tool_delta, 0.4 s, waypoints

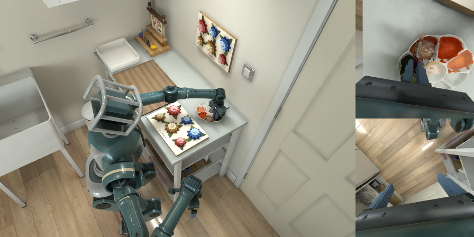R 77 1153 419, 0 100 1, -20 -1 98, 110. L 277 1304 1058, 0 100 0, -63 0 77, 9. Base. Camera 1335, 2 78 62, 100 -2 0

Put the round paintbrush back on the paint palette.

R499500499 L500500475500501500491 B500500500
